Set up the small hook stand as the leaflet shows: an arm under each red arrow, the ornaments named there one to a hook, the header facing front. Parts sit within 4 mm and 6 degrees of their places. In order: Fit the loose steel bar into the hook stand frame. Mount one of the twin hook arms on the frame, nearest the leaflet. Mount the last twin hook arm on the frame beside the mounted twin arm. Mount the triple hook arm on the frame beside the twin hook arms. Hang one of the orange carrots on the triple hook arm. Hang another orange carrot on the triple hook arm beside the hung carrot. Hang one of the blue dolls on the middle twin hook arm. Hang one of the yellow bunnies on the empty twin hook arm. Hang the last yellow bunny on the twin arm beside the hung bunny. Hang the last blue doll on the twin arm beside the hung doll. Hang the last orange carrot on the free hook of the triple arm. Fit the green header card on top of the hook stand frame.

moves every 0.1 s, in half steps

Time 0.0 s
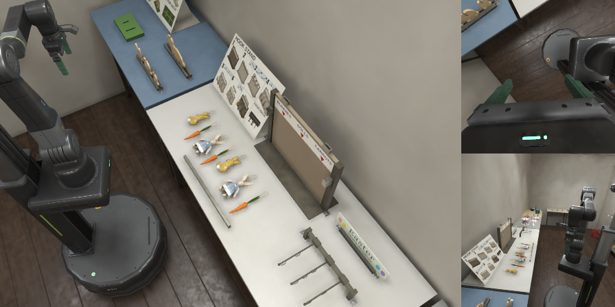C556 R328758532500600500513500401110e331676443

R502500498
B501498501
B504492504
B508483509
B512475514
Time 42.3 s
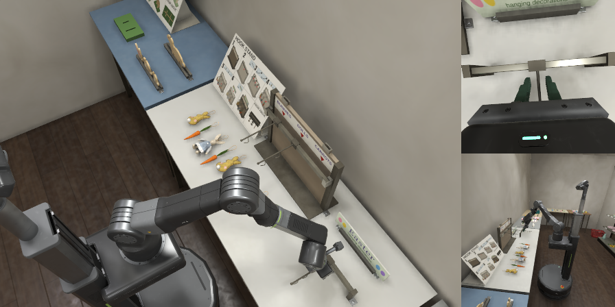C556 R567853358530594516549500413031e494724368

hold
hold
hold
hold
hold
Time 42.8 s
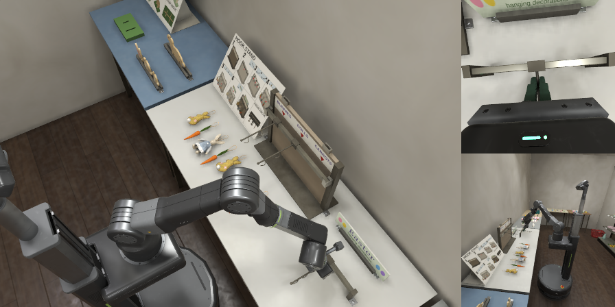C556 R567853358530594516549500413005e494725368

hold
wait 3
R496470500
R496442502
R495426514
R492426533498500504500
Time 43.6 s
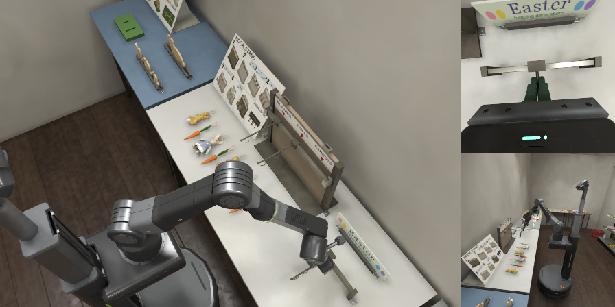C556 R567841361530594516549500413005e490718369

R488430557497500508500
R485434573495500510500
R484438581495500510500
R484440581495500510500
R484440581495500508500
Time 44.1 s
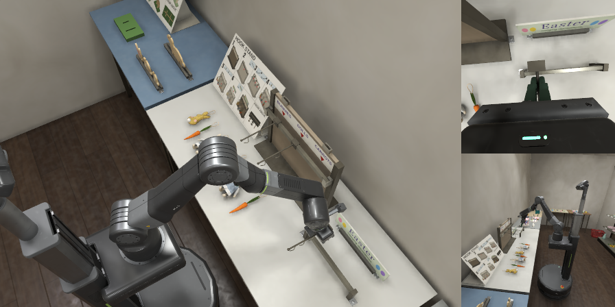C556 R564826378522597512548500413005e481708381

R484438581495500508500
R482438582495500510500
R484438581495500510500
R484440581495500510500
R484440583495500510500
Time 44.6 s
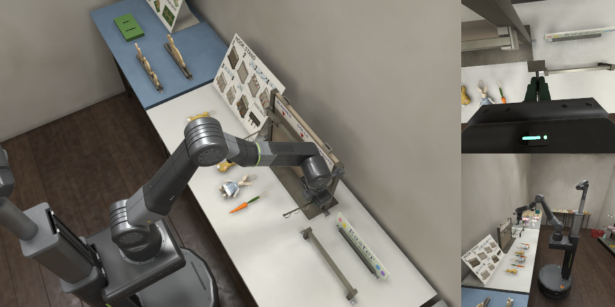C556 R559808403512599506548500412005e473703393

R484440583495500510500
R484442583495500510500
R488450585495500508500
R494464587497500508500
R501484572
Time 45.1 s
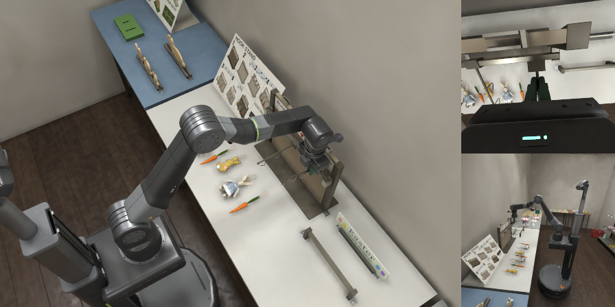C556 R557795426503600501548499412005e470703404

R506498552
R504502528
R501502512
R498498504
hold
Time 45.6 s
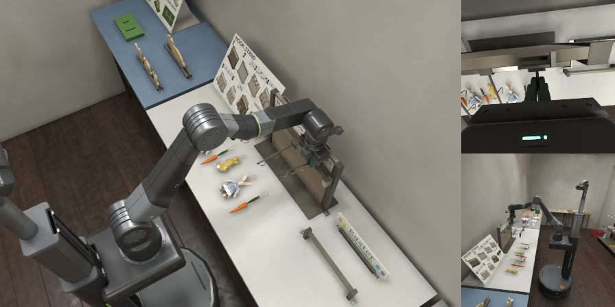C556 R558796432503600502548500412005e472706408

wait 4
R500498498
hold
hold
R498498498
hold
R498500498
R498508500
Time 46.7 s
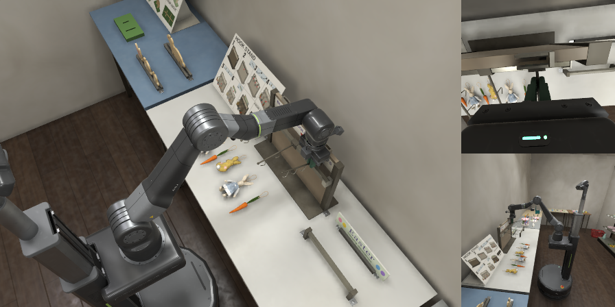C556 R558796431503600502548500412005e472706407

R496516500
R496516500
R496512498
R494508496
R490506495
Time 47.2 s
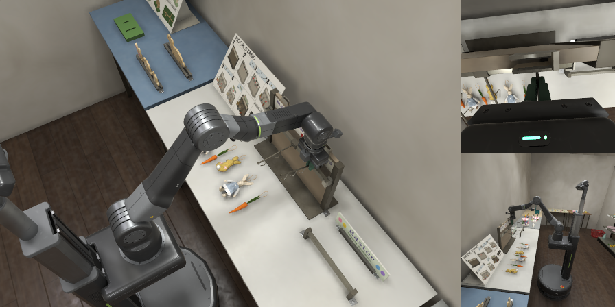C556 R558800431503600502548500412005e472707408

R492504495504500494500
R494506496507500487500
R496508498509500483500
R496510498509500483500
R496512498509500483500
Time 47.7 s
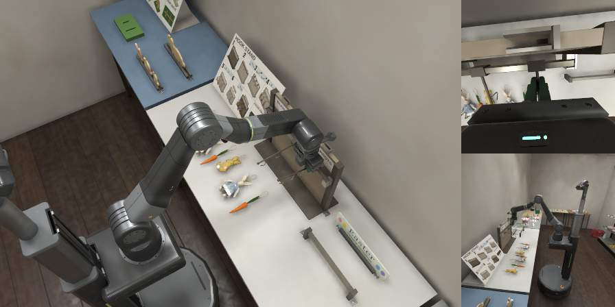C556 R557802431515599508548500412005e468702405

R496516498509500483500
R498518498507500485500
R498518500507500489500
R498514500505500492500
R498508498503500492500
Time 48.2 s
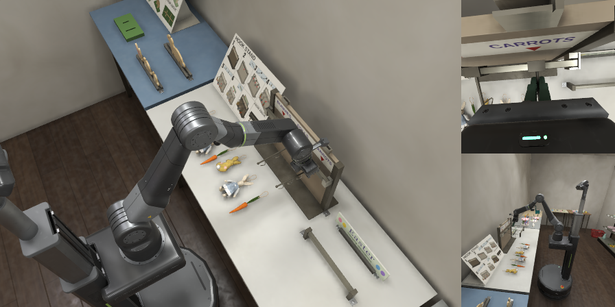C556 R557807431527595515548500413005e465700404

R498504498504500494500
hold
R498500500
hold
hold
R498500500500500500523
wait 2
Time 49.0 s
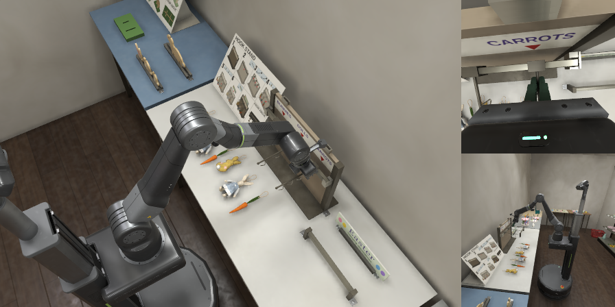C556 R557808431530594517548500412005e465699404

hold
hold
hold
R492482497
R481452491
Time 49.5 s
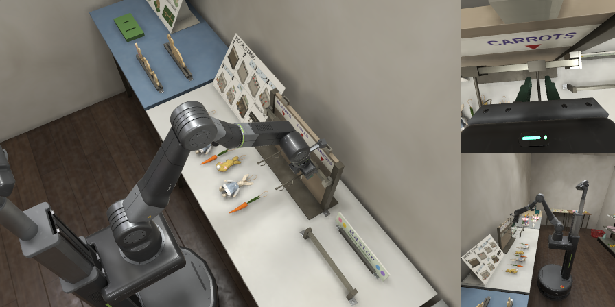C556 R556807431530594517548500412028e464699403

R458440495500500500505
R426454509498500502500
R403476523496500506500
R394490530496500506500
R392502534496502506500
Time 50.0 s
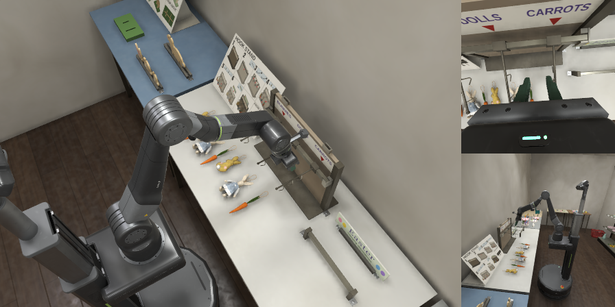C556 R539797433528595515548500412033e448689401

R394508538496502506500
R397516541497500508500
R401524543497500508500
R405534547497500508500
R409540551497500508500
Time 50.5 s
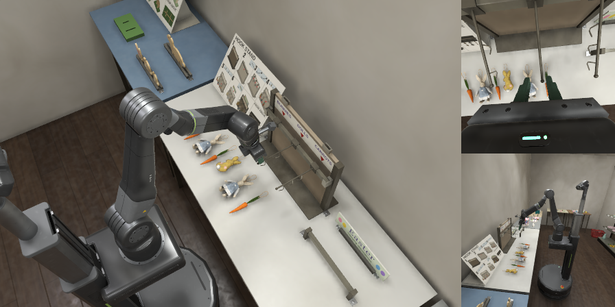C556 R512802444522597511547500412033e436685405

R411544552497500508500
R412546554497500508500
R414546554499502508500
R416548554498502506500
R422554556496500506500
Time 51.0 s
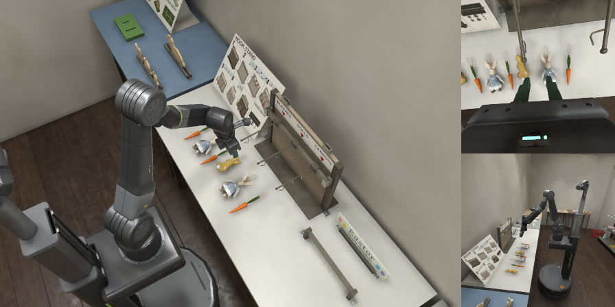C556 R486816461515598508546500411033e431688416

R428560557497500508500
R438566561499500508500
R446572560498500506500
R454576559498500506500
R462576557498500506500
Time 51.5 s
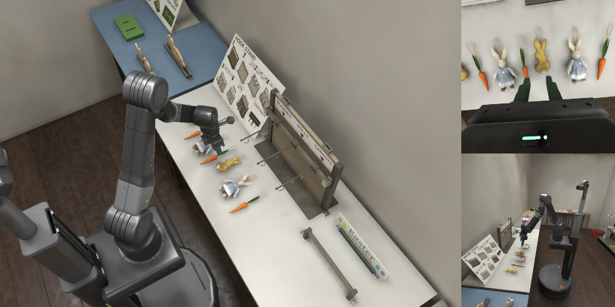C556 R470835477510599504546499411033e430699436

R469564548498500506500
R478546534
R487526519500500502500
R492510507
R496502502
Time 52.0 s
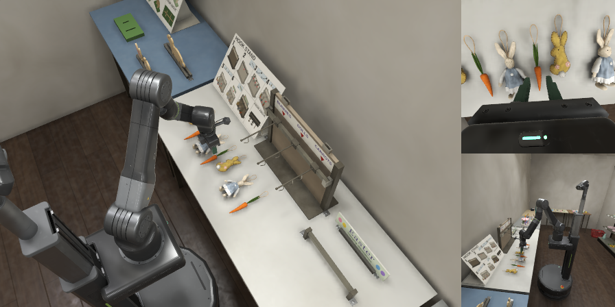C556 R465846486507600503546500411033e430708447

R498500500
hold
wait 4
R502498496
hold
hold
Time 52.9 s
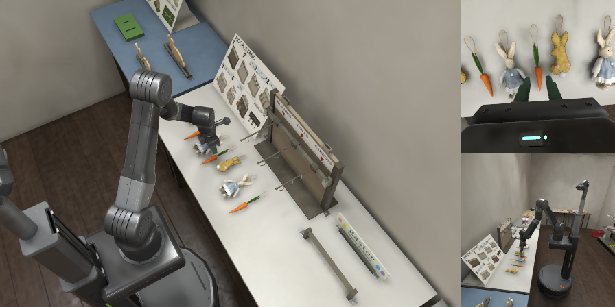C556 R465847486506600503546500411033e431709447

hold
R504522500495500510500
R510548501491500519500
R512564501491500519500
R508562499495500512497
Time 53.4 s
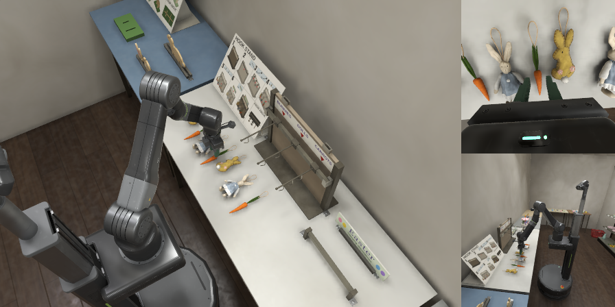C556 R466855487496600498546500411033e437717453

R504554500496500506500
R502540498
R500524498500500500497
R500508498
R500500498502500500497
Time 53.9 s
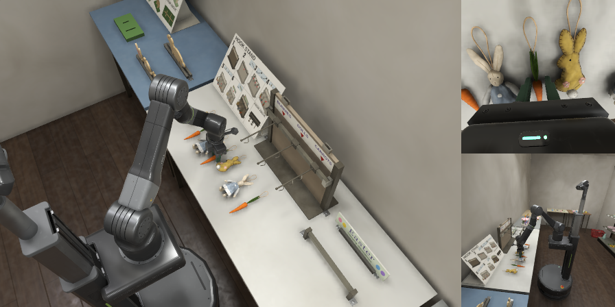C556 R467865487493600496546500411027e440725458

hold
R500498498500500500497
hold
R500498498500500498497
hold
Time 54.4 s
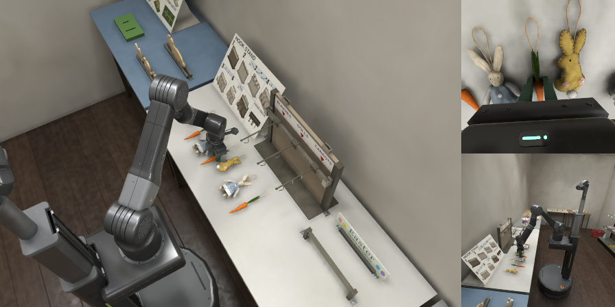C556 R467865487494600497546500411020e440725458

R498498498500500500497
hold
R500494498
R496468494502500500497
R491442489504498498500
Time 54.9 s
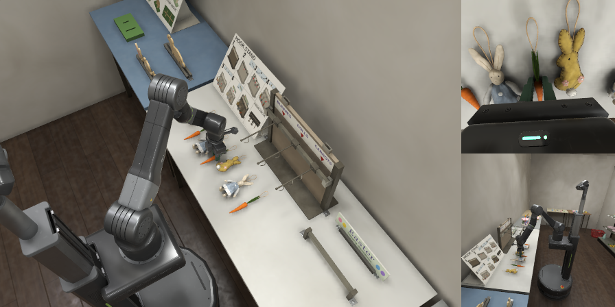C556 R467863487494600497546500411017e439722456

R494430468511496491500
R502436448519494487497
R513450431525492482500
R519464422529494480500
R524472420531496478500
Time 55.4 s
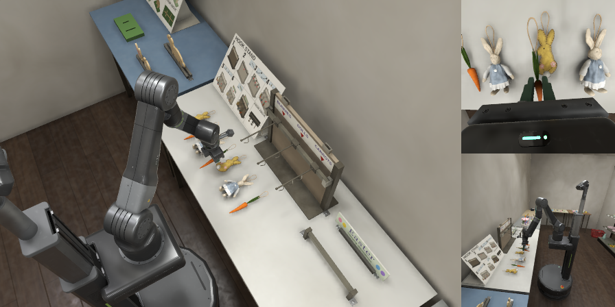C556 R468848473507599515551510415016e436705441

R531474424531498478500
R537478427529500478500
R543480431526502476497
R547482432524504474500
R551482434522508470500
